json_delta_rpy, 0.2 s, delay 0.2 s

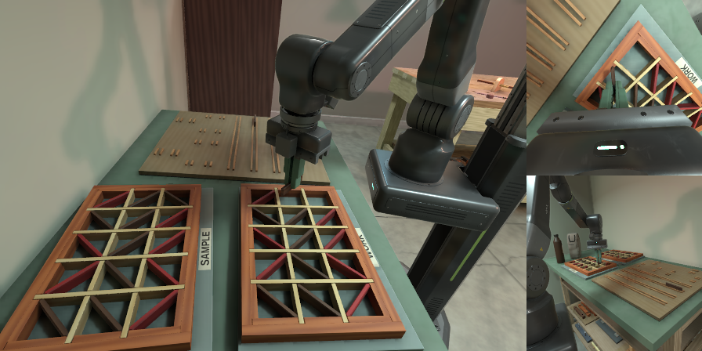R 400 320 69, -4 -8 -100, -88 48 0, 5. Camera 388 796 368, 13 -84 -53, -98 -20 8

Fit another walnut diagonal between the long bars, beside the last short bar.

{"arm": {"position": {"x": -0.4, "y": 0.8, "z": 0.0}, "rotation": {"roll": 0.1, "pitch": 0.0, "yaw": -0.2}, "grip": 0.00}}
